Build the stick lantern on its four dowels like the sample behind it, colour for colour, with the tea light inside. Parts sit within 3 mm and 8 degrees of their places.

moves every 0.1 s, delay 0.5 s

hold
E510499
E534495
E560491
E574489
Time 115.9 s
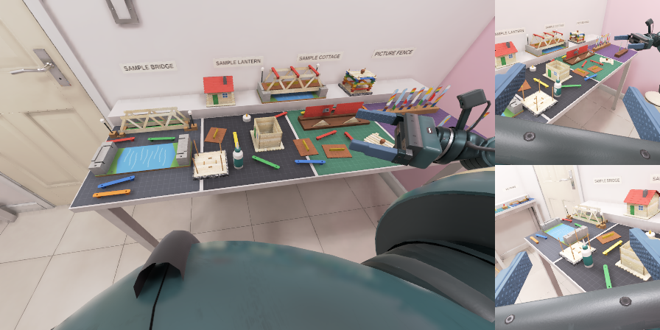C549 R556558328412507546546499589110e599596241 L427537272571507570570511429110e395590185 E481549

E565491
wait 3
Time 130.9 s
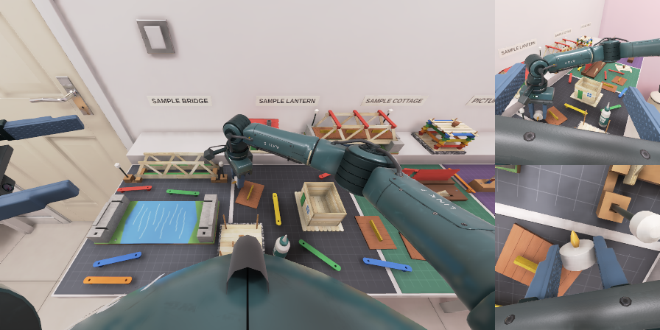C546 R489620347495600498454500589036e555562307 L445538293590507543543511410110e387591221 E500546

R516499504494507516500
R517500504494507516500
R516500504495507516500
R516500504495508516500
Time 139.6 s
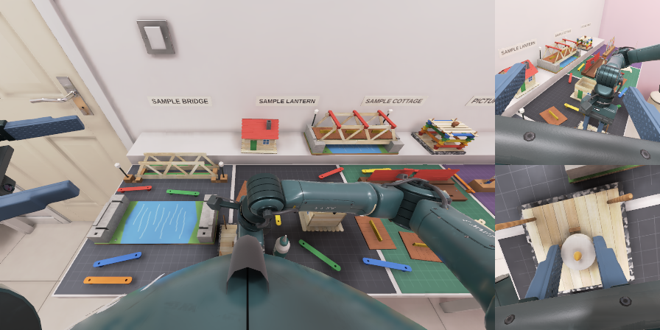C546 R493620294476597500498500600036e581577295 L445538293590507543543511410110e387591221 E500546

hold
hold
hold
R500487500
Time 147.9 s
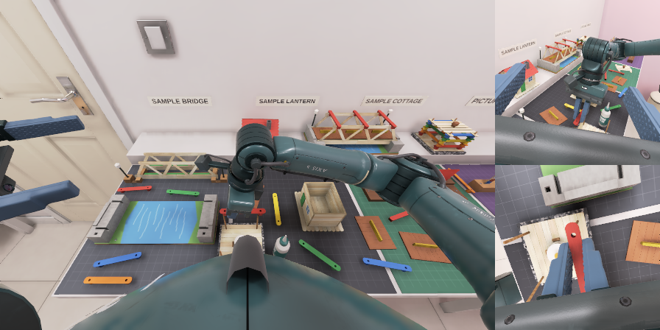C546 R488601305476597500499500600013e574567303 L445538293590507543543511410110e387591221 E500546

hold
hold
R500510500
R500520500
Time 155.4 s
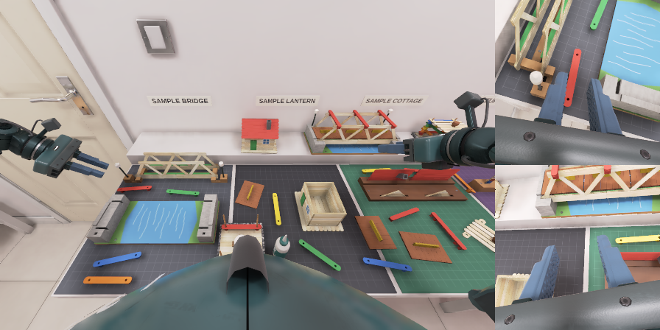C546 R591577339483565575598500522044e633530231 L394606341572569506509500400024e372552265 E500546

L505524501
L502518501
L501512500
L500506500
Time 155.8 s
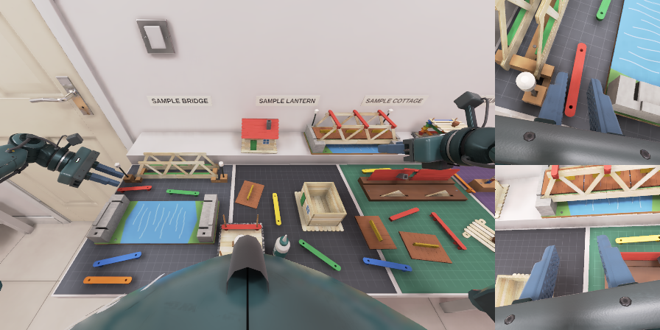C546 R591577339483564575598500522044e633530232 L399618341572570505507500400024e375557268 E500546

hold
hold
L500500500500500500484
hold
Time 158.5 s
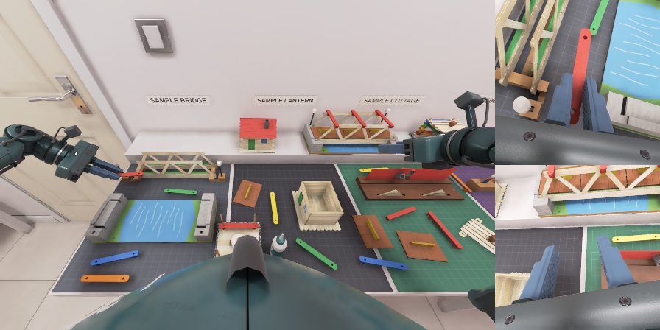C546 R591577339483565574598500522044e633530231 L400609341572569505507500400013e373554266 E500546

B485463500
B485464500
B485465500
R500500500 B486468500
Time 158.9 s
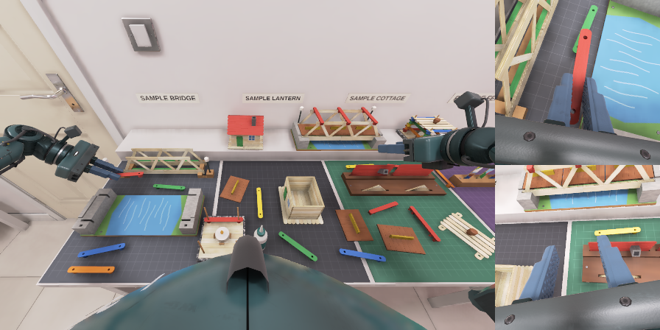C546 R591577339483565575598500522044e633530231 L400609342572570505507500400013e373554266 E500546

B488471500
B490475500
B492480500
B494485500
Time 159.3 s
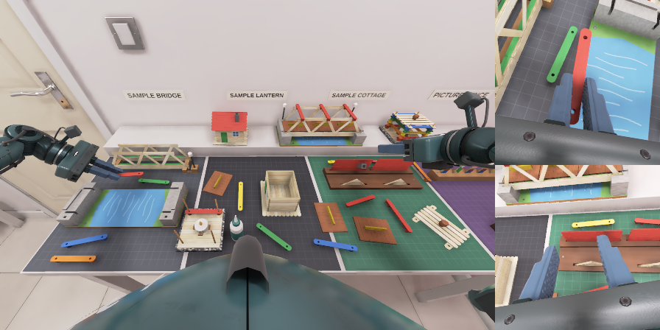C546 R590577339483565575598500522044e633530231 L400609342572570505507500400013e373554266 E500546

B496491500
hold
hold
hold
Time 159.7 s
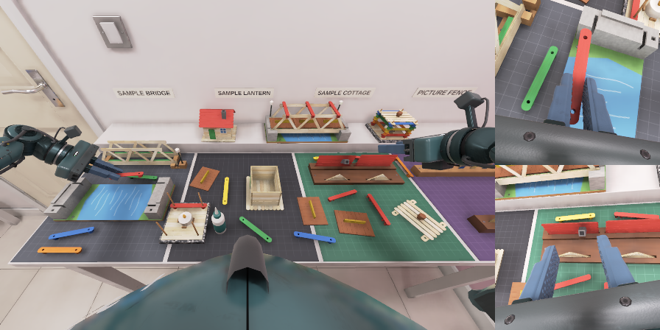C546 R590577339483564575598500522044e633530231 L400609342572570505507500400013e372554266 E500546

hold
hold
L507494496
L515488491
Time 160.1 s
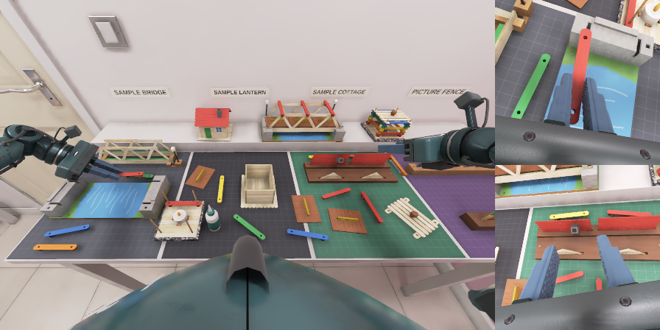C546 R591577339483564575598500522044e633530231 L400609342572570505507500400013e373554266 E500546

L524482485500501500500
L532479481500502500500
L537480478500502500500
L540483476
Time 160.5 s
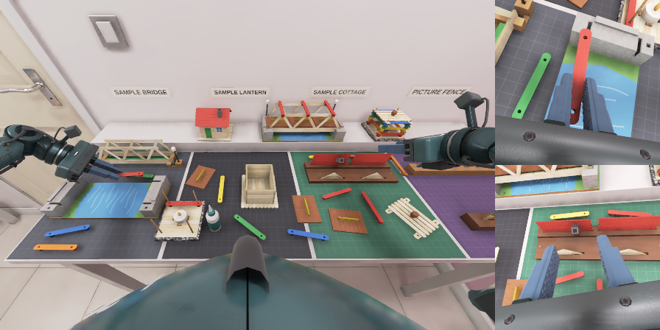C546 R591577339483565575598500522044e633530231 L401608341572570505507500400013e372554265 E500546

L542487475500502499500
L542491474
L542495475
L543498475500501500500
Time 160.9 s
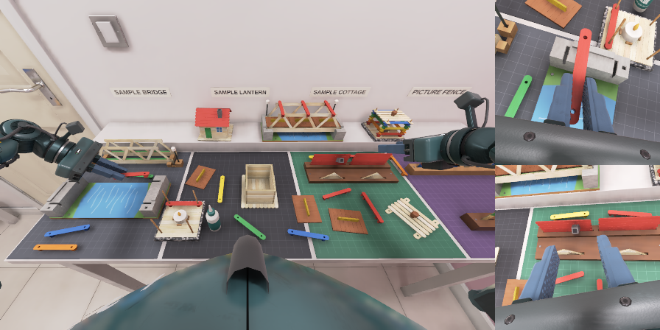C546 R591577339483565575598500522044e633530231 L413600334571570504505500400013e368549257 E500546

L540500476500502500500
L535501479
L526501484499501500500
L518500489
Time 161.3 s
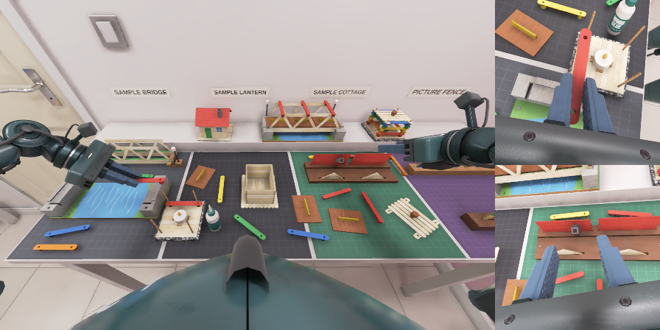C546 R591577339483565575598500522044e633530231 L431596323572569503504500400013e366546251 E500546

L509500495
hold
L500500500
hold
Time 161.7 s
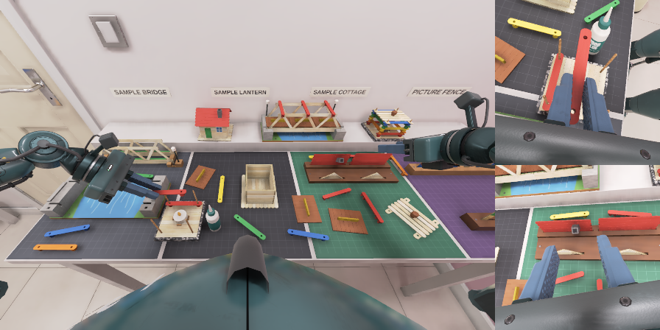C546 R591577339483564575598500522044e633530231 L446596314572570501502500400013e366546250 E500546

L500500499
L499504493500501500500
L498508486500502500500
L497511481501502499500
L497512480501502499500
L498510484500502500500
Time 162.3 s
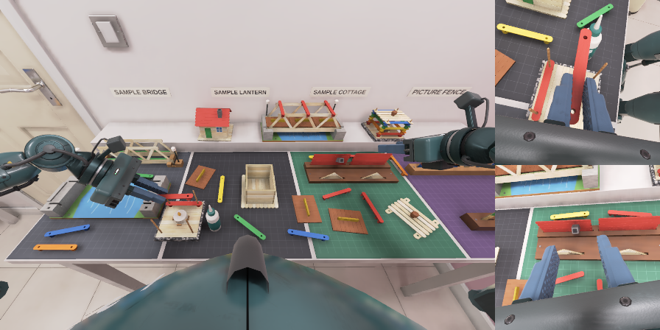C546 R591577339483565575598500522044e633530231 L448596312572570501502499400013e366546250 E500546

L499508490
L500507496
L500506499
L500505500
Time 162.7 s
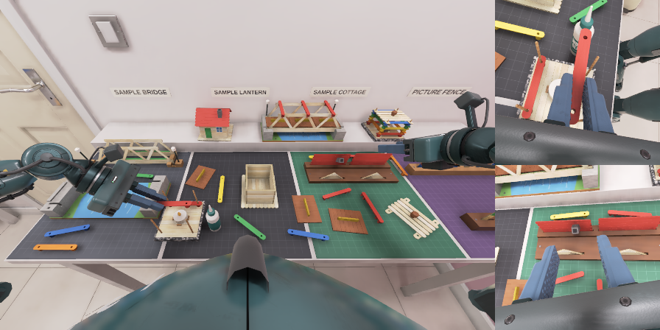C546 R591577339483564575598500522044e633530231 L447599306572569500500500400013e365544245 E500546

L500505500
hold
L500501501
hold
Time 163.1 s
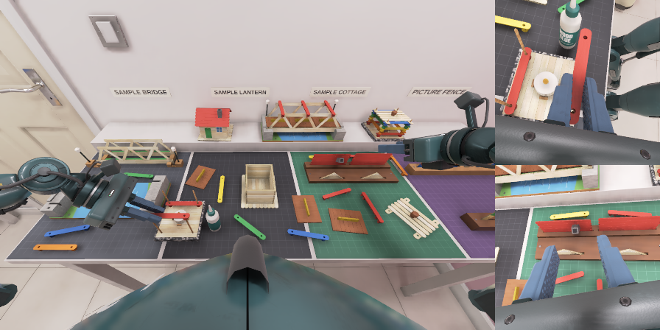C546 R591577339483565575598500522044e633530231 L447603302572569499498500400013e365543244 E500546

hold
L500509501
L500520501
L500528501
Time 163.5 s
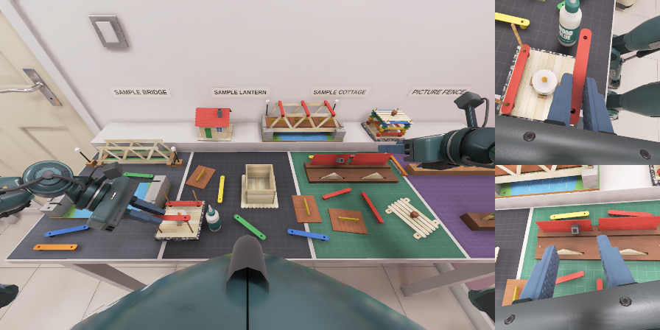C546 R591577339483564575598500522044e633530231 L447604302572569499498500400013e365544245 E500546

L499529501
L499528501
L499525500
L500518500
L500512500
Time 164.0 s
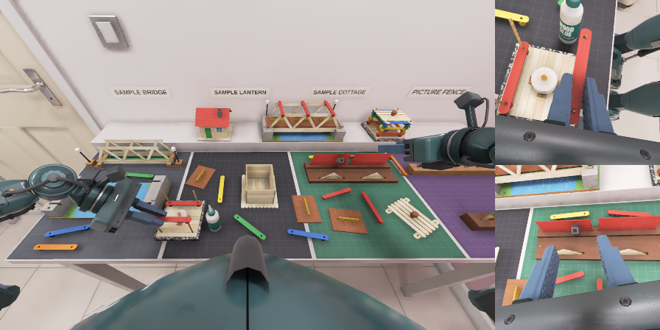C546 R591577339483564575598500522044e633530231 L447610302572569498498500400013e365546246 E500546

hold
L500502500500500500510
L500501500500500500507
hold
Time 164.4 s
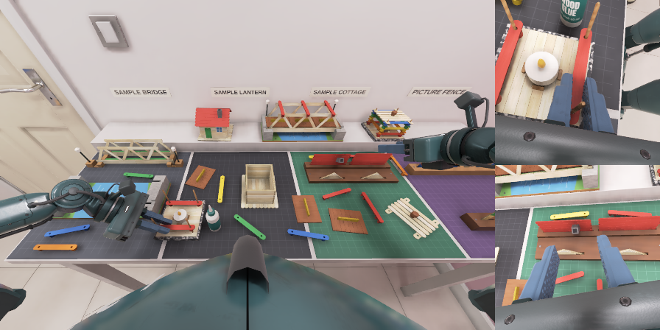C546 R591577339483565575598500522044e633530231 L447621302572569498498500400013e366551248 E500546

hold
hold
hold
R509506504500501500500 L496489500
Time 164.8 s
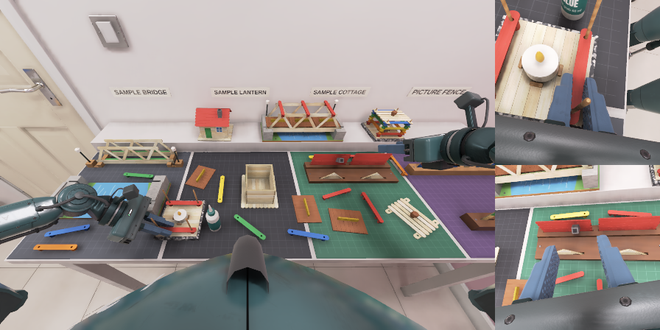C546 R591577339483564575598500522044e633530231 L447623302572569499498500400018e366551249 E500546

R520512509500502500500 L491477500
R532520514500504500500 L488464500
R539524517500505500500 L486458500500500500524
R543527518500505500500 L485461501500499500500
R544527519500505500500 L486468504500496499500
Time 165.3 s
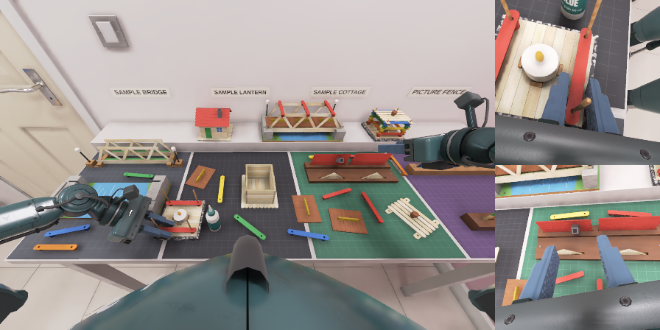C546 R592577340484565575598500521044e633530232 L446621302572569499498500400020e366550248 E500546

R545528519500505500500 L488477509500490499500
R545527519500505500500 L488483514500484499500
R545527519500505499500 L487487517500482498500
R544528519500506499500 L486487519500481498500
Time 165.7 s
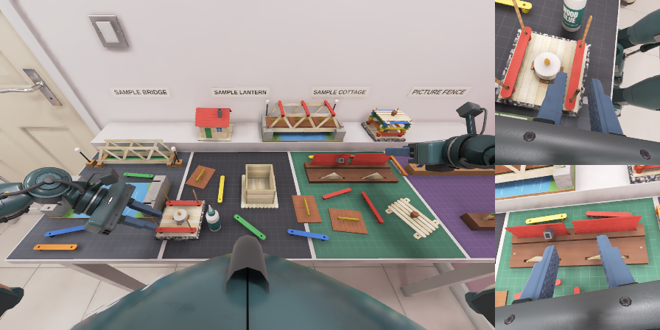C546 R607587347488564576599501515044e633534235 L440606303572569500499500400034e364542242 E500546

R543527518500506500500 L486488519500481499500
R540524517500505500500 L487488518501481499500
R530517513500503500500 L487488518501481499500e500496490
R520512509500502500500 L485488518501481499500e501495490
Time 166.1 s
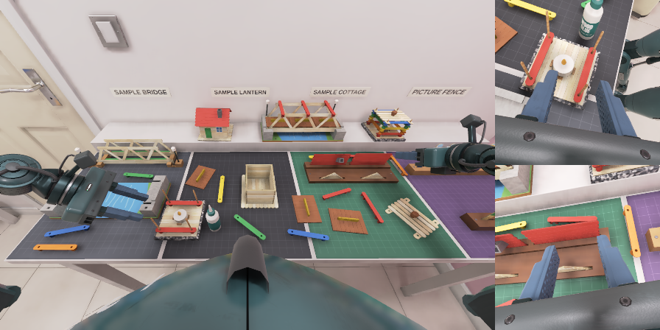C546 R626599355493565576600501508044e633542241 L435597308572568514519500402044e364536236 E500546

R510505504 L485487518501481499500e501494492
R503502501500501499500 L485489517500481499500
L485488518500481499500
L485488518501482499500
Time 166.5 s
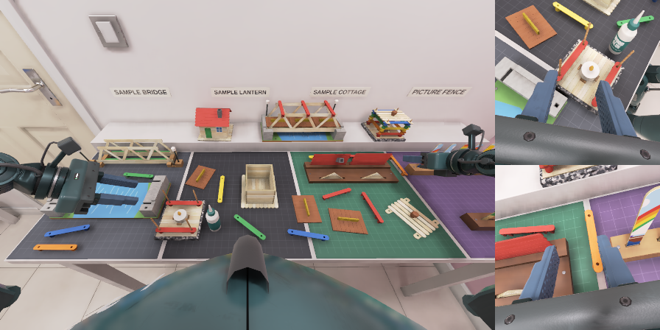C546 R642609362498565576600501502044e631552248 L429593316566568533545500411044e364532232 E500546

L485487517501482499500
L485488516501481499500
L484488517501480499500
L484488517501481499500
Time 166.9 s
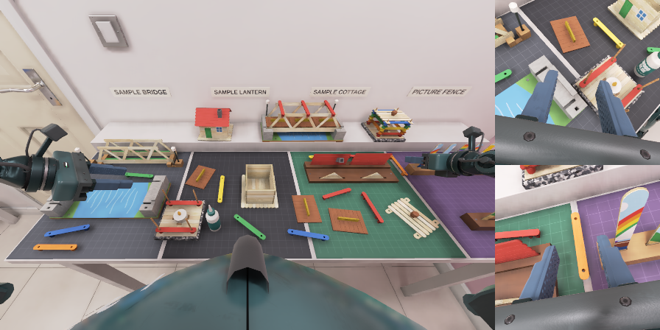C546 R644610363500565576600500500044e630554250 L423587324555567551568500427044e364530229 E500546

L484487517500481499500
L484488516501481499500
L485488515501482499500
L487490512501485499500
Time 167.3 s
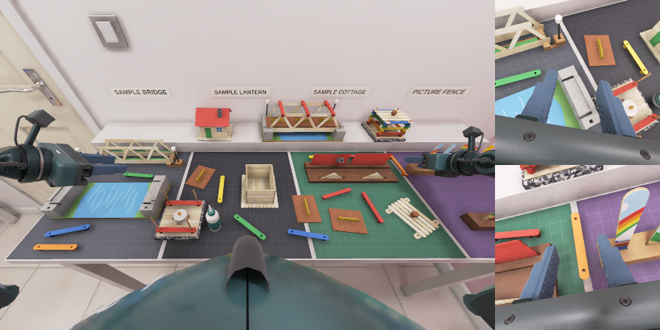C546 R644610363500565576600500500044e630554250 L416582331539565565585501447044e365528229 E500546

L492494508501491500500
L497498503500496500500
hold
L500500500500500500500
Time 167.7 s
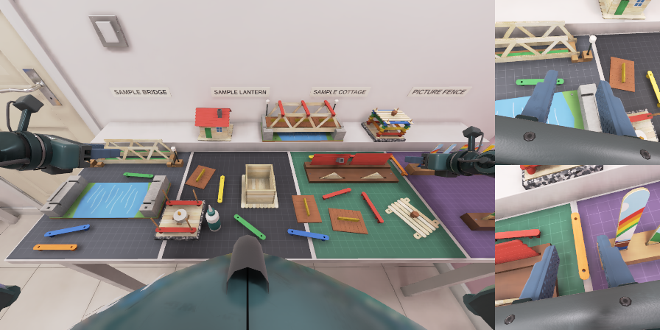C546 R644610363500565576600500500044e630554250 L410577338522565573596500472044e364530231 E500546

hold
Re501495502
hold
R501499501e501490503
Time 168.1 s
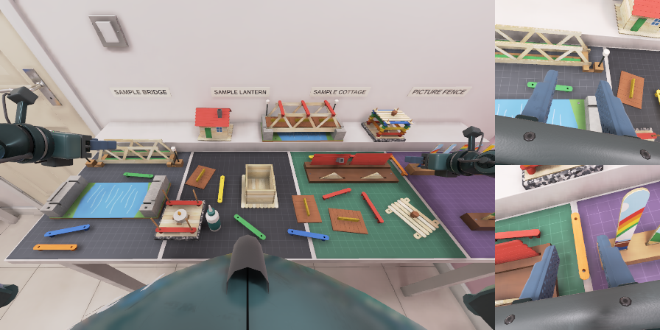C546 R644610363500565576600500500044e630554250 L408576340515564575598500480044e364531233 E500546

Re501489504
hold
R500500499e501494502
Re501494502
hold
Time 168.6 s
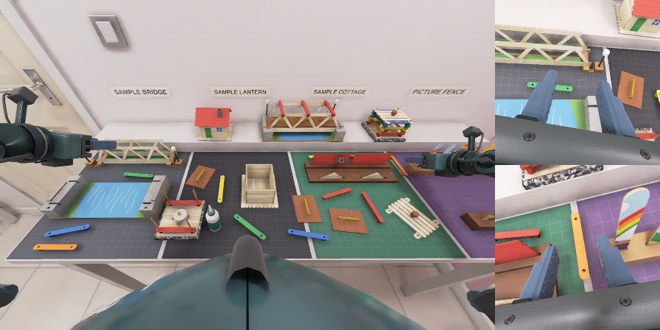C546 R644610363500565576600500500044e630552251 L408576340515564575598500480044e364531233 E500546

hold
hold
R500501500500500500476
hold
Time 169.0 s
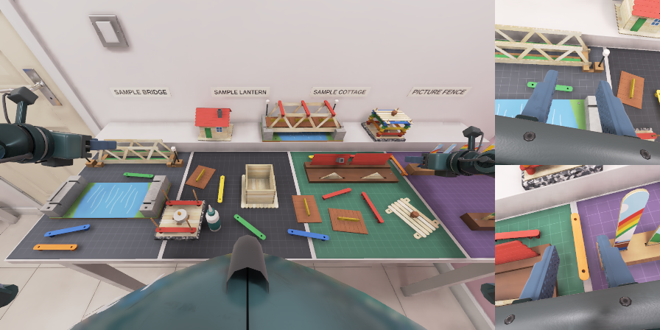C546 R644610363500565576600500500044e631548252 L408576340515564575598500480044e364531233 E500546

R500500500
hold
hold
hold
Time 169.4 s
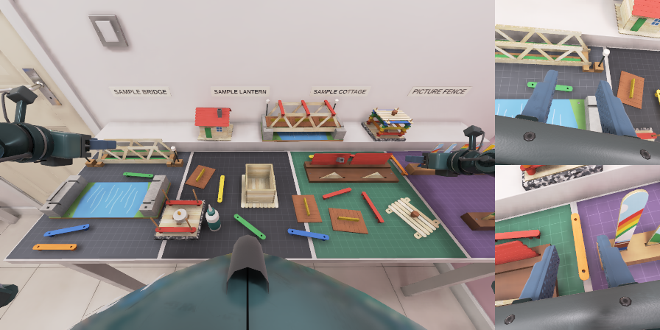C546 R644610363500565576600500500043e631548252 L408575340515564575598500480044e364531233 E500546

R500505500
R499516501
R498525501501501500500
R498529502
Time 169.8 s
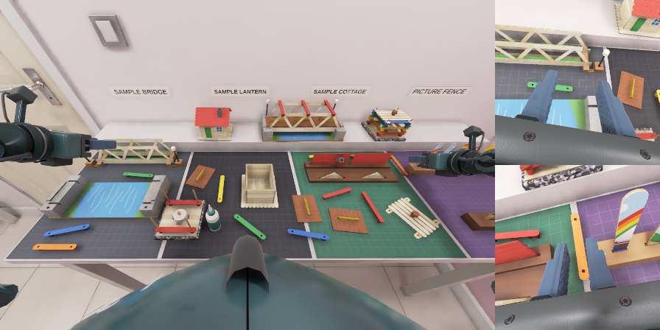C546 R644610363500565576600500500020e631548252 L408575340515564575598500480044e364531233 E500546

R499526501
R500521500
R500513499
R500506500
hold
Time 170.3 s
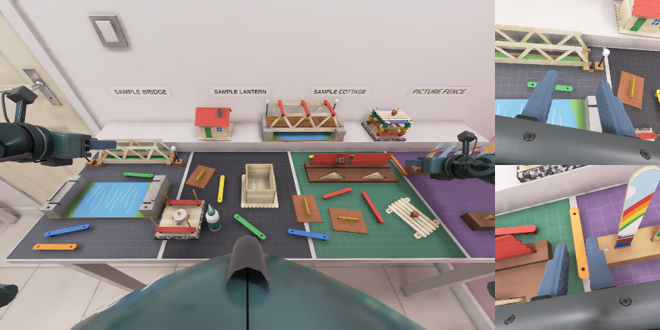C546 R644617363500564577600500500020e629552254 L408575340515564575598500480044e364531233 E500546

hold
R500500500500500500488
hold
hold
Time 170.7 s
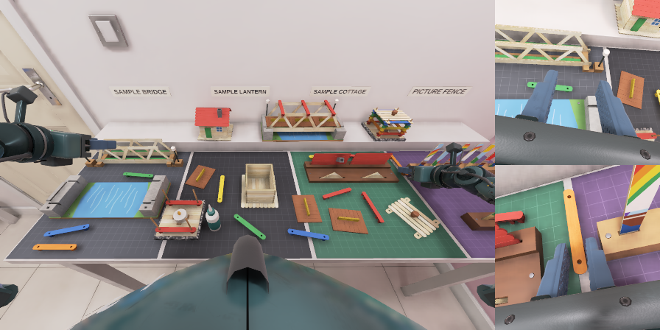C546 R644625363500564577600500499020e628556256 L408575340515564575598500480044e364531233 E500546

hold
hold
R500500500500500500495
hold
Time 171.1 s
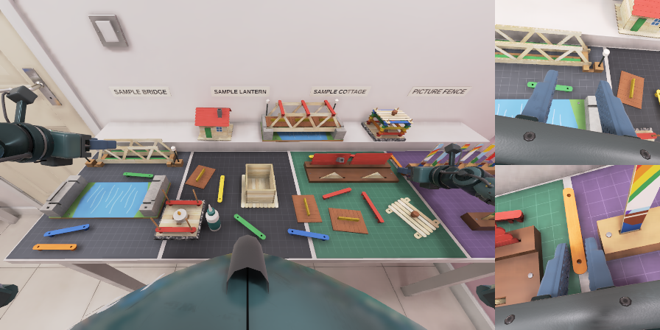C546 R644625364500564577600500499014e628556256 L408575340515564575598500480044e364531233 E500546

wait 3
R497498500
R495496500
R494498500
R494501500500500500510
R496502500500500500507
hold
hold
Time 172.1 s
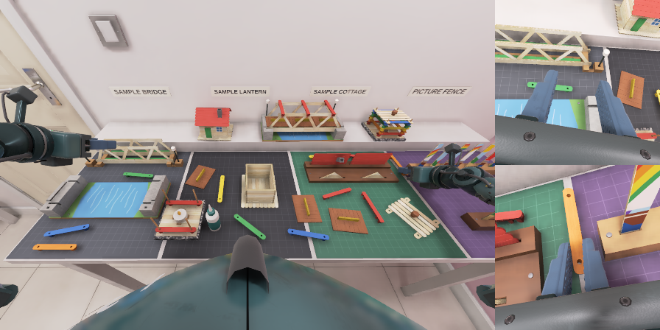C546 R643624364500564577600500499013e628555255 L408575340515564575598500480044e364531233 E500546

R500500500
R500501500
R500502500500500500488
hold
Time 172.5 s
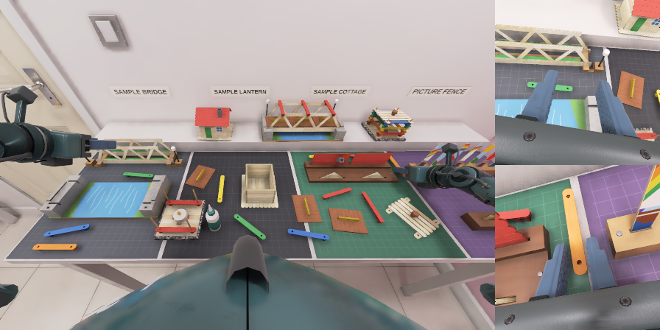C546 R641625364500564577600500499020e628554255 L408575340515564575598500480044e364531233 E500546

hold
hold
R500501500499500500494
hold
hold
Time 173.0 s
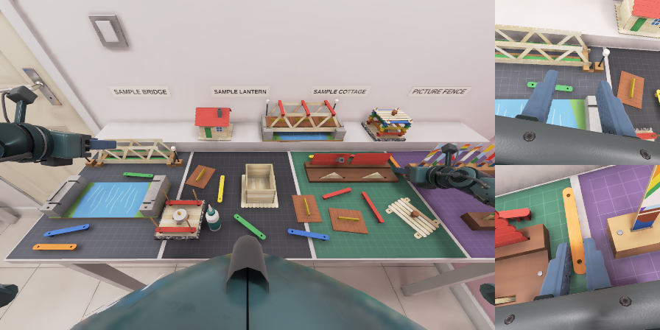C546 R641625364501564577600500499014e628555256 L408575340515564575598500480044e364531233 E500546

R500491500
R500480500
R501468500
R500464500
R500460500
